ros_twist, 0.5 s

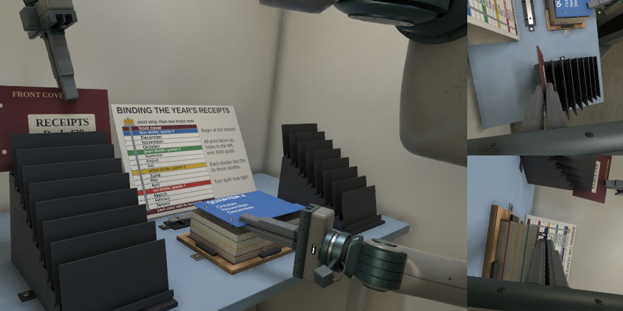R 410 113 88, 92 38 -1, 1 1 100, 3. L 631 401 306, -21 -21 -96, -96 -14 24, 6. Base. Camera -177 580 383, 80 -57 -21, -56 -82 10

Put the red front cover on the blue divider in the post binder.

right_twist: {linear: {x: -0.041, y: -0.028, z: 0.003}, angular: {x: 0.00, y: 0.00, z: 0.00}}
right_gripper: {position: 0.014}
left_twist: {linear: {x: 0.031, y: 0.001, z: 0.123}, angular: {x: 0.00, y: 0.00, z: 0.00}}
left_gripper: {position: 0.000}
cmd_vel: {linear: {x: 0.000, y: 0.000}, angular: {z: 0.000}}
